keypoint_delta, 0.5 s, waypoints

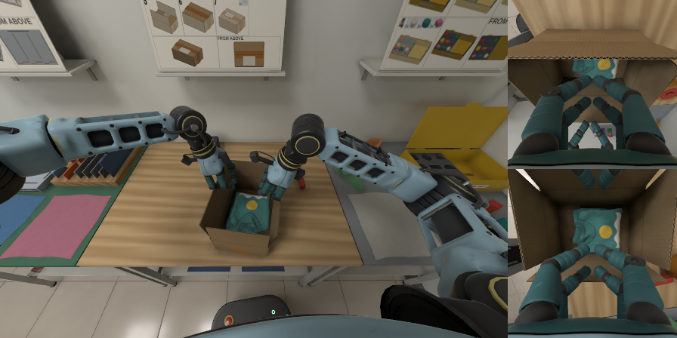R 41 425 287, -31 95 4, 17 1 99, 5, tips 18 -11 131, 19 10 131, -19 10 131, -19 -10 131. L -82 430 314, 30 95 -7, 18 1 98, 1, tips 19 9 131, 19 -9 131, -19 -9 131, -19 9 131. Base. Head -9 49. Camera 644, 0 75 66, 100 0 0

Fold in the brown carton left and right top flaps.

R486491531515505492517505501t500500500i500500500m500500500r500500500 L515493468487505508486505499t500502500i500499500m500499500r500501500 B500500500
